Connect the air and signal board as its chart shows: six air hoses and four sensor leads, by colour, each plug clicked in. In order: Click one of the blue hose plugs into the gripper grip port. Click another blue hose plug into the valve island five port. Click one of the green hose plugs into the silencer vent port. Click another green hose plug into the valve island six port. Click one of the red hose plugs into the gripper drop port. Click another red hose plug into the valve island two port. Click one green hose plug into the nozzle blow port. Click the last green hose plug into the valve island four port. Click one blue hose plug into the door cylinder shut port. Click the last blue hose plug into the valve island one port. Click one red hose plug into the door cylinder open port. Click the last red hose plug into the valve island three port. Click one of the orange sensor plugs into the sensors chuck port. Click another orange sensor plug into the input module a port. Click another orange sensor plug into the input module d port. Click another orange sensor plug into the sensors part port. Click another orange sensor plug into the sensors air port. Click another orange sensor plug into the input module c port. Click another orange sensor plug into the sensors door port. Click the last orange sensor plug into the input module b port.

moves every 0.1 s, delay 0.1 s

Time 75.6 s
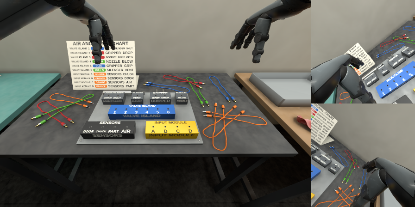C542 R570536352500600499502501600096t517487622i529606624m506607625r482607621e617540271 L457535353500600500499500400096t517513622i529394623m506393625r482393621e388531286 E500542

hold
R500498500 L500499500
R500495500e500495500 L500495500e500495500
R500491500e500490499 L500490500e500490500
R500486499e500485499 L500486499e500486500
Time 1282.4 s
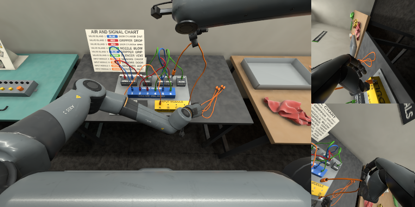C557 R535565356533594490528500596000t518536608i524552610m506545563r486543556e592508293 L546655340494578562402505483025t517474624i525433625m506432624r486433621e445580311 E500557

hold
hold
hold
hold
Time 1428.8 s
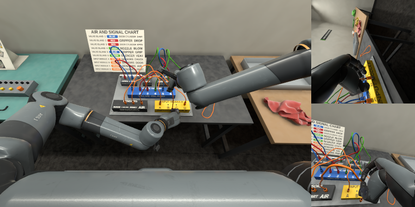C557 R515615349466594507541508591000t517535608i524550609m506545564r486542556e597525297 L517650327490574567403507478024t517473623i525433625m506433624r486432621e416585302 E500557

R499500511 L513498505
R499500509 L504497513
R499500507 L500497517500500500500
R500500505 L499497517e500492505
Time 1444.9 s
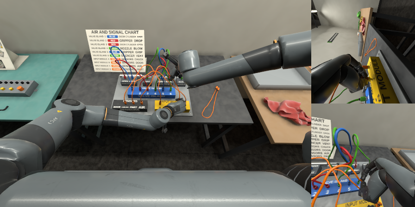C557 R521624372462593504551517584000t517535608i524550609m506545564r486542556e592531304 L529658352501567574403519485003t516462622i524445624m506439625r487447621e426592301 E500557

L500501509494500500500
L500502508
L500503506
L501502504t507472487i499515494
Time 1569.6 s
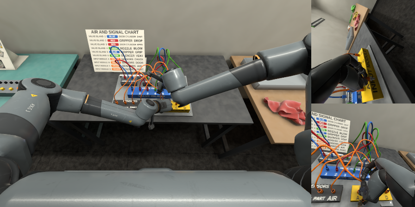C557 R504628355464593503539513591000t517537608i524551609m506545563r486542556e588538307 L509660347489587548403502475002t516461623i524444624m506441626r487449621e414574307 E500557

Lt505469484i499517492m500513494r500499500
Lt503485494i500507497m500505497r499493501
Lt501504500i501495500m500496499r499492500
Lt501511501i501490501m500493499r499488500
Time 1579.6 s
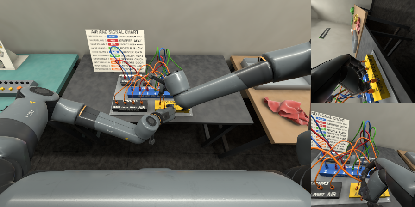C557 R506627351464593503540513591000t517537607i524551609m506545563r486542556e591538306 L510649334488573567403505477024t517473624i525433625m506433624r486433621e410579303 E500557

hold
hold
hold
R500498500 L501505505498500499500
R500496501 L503511511495500498500
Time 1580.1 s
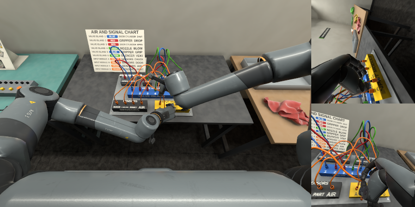C557 R506628351464593503540513591000t517537607i524551609m506545563r486542556e591538306 L510648335488573567403505477024t517473624i525433625m506433624r486433621e410579303 E500557

L503512513494500498500
R500498500 L503511513494500498500
L502509511495500499500
L502507507496500499500e504498504
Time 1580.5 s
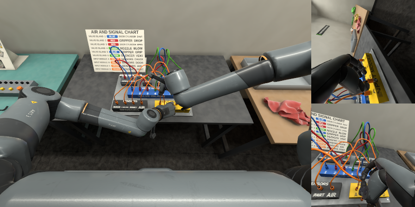C557 R506626351464593503540513591000t517537607i524551609m506545563r486542556e591537305 L511654340490579560403506476024t517473624i525433625m506433624r486433621e411579303 E500557

L501503503
L500501501
hold
hold
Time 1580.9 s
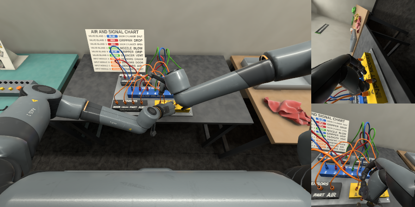C557 R506626351464593503540513591000t517537607i524551609m506545563r486542556e591537305 L511655341491581558403506476024t517473624i525433625m506433624r486433621e412578304 E500557

hold
hold
hold
hold
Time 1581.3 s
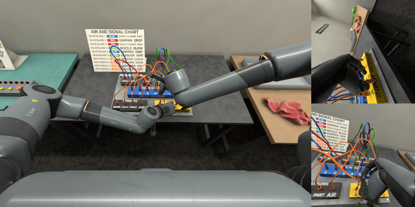C557 R506626351464593503540513591000t517537607i524551609m506545563r486542556e591537305 L511655341491581558403506476024t517473624i525433625m506433624r486433621e412579304 E500557

hold
hold
hold
hold
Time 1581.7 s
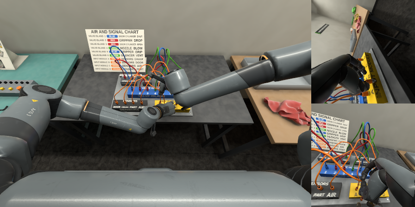C557 R506626351464593503540513591000t517537607i524551609m506545563r486542556e591537305 L511655341491581558403506476024t517473624i525433625m506433624r486433621e412579304 E500557

hold
hold
hold
hold
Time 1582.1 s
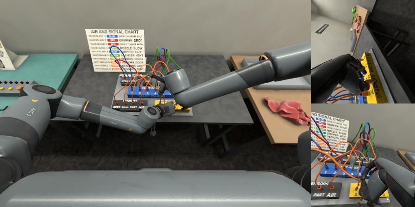C557 R506626351464593503540513591000t517537607i524551609m506545563r486542556e591537305 L511655341491581558403506476024t517473624i525433625m506433624r486433621e412579304 E500557

hold
hold
hold
hold
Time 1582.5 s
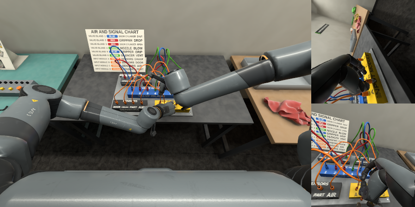C557 R506626351464593503540513591000t517537607i524551609m506545563r486542556e591537305 L511655341491581558403506476024t517473624i525433625m506433624r486433621e412579304 E500557

hold
hold
hold
hold
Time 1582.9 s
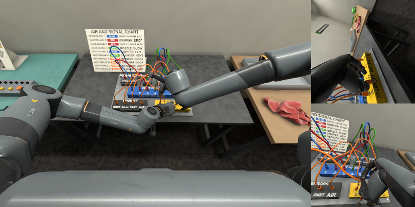C557 R506626351464593503540513591000t517537607i524551609m506545563r486542556e591537305 L511655341491581558403506476024t517473624i525433625m506433624r486433621e412579304 E500557

hold
hold
hold
hold
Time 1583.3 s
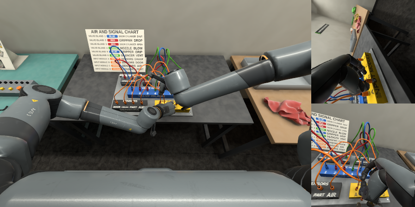C557 R506626351464593503540513591000t517537607i524551609m506545563r486542556e591537305 L511655341491581558403506476024t517473624i525433625m506433624r486433621e412579304 E500557

hold
hold
hold
hold
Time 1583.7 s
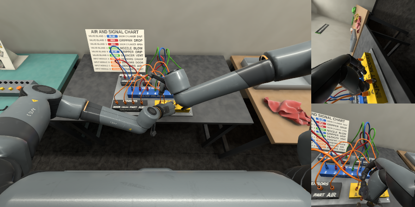C557 R506626351464593503540513591000t517537607i524551609m506545563r486542556e591537305 L511655341491581558403506476024t517473624i525433625m506433624r486433621e412579304 E500557

hold
hold
hold
hold
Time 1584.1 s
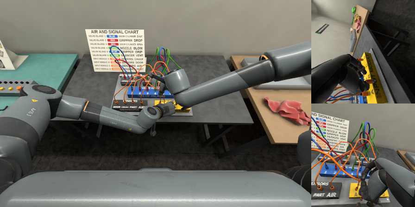C557 R506626351464593503540513591000t517537607i524551609m506545563r486542556e591537305 L511655341491581558403506476024t517473624i525433625m506433624r486433621e412579304 E500557

hold
hold
hold
hold
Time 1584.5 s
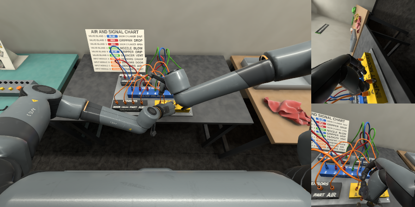C557 R506626351464593503540513591000t517537607i524551609m506545563r486542556e591537305 L511655341491581558403506476024t517473624i525433625m506433624r486433621e412579304 E500557

hold
hold
hold
hold
